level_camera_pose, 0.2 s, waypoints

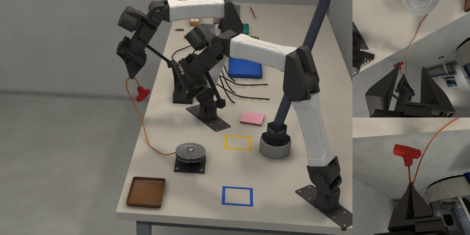R -143 864 1836, -52 86 3, 3 5 -100, 2. L 29 842 1626, -56 75 34, -73 -26 -63, 54. Camera 1037, 0 49 87, 100 -1 0
R464716709448586503503505400002 L507710657444575534427474437054

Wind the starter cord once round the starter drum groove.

R464712720452587508499508400000 L502714664443573538423467446054
